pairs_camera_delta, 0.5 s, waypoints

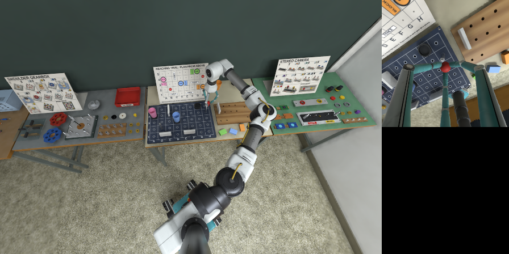R 128 -181 1077, 0 47 88, 58 72 -38, 22, tips 0 -17 199, 15 9 199, -15 9 199. Base. Head -36 62. Camera 1030, 0 -46 -89

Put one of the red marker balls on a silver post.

position x=-5 y=-1 z=+16 rotation rx=+0.4 ry=+0.1 rz=+0.0 grip=-15 thumb thumb_x=+0 thumb_y=+8 thumb_z=-2 index index_x=-12 index_y=-7 index_z=-5 middle middle_x=+12 middle_y=-6 middle_z=-4 | base forward=+0 left=+0 turn_left=+0.0 | head pan=+0.1 tilt=+0.0
